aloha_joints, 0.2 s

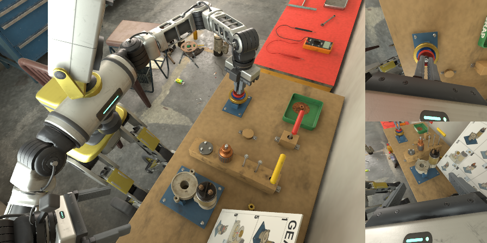R joints 12 64 38 135 -65 88 -22, 313 -243 216, 47 67 -58, 88 -40 25, 110. L joints 97 65 -83 105 -83 102 110, 418 311 89, 0 0 -100, 93 -36 0, 9. Torso joints 282. Base. Camera 559 -257 731, -34 46 -82, 88 46 -11
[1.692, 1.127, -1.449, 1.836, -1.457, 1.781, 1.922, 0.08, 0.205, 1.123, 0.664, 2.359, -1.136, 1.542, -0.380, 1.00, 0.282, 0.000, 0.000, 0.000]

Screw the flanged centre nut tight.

[1.671, 1.125, -1.423, 1.831, -1.465, 1.791, 1.456, 0.00, 0.205, 1.124, 0.663, 2.358, -1.136, 1.541, -0.380, 1.00, 0.282, 0.000, 0.000, 0.000]
